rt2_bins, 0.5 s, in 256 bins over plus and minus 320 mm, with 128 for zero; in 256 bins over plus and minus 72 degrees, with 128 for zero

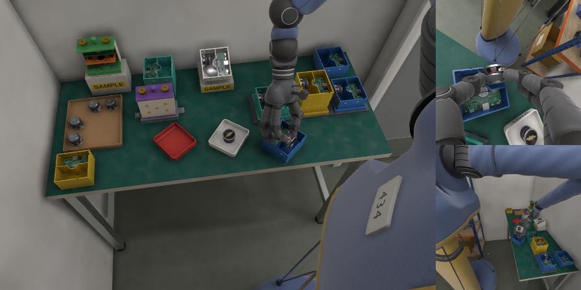R 267 -465 104, -19 56 -81, 63 70 34, 41, tips 0 -50 177, 15 1 170, -15 27 178. Base. Camera 286 126 980, 15 -50 -85, -96 -27 -1

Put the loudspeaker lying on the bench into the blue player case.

0 127 128 126 128 129 128 211 128 128 128 128 128 128 128 128 128 128 128 128
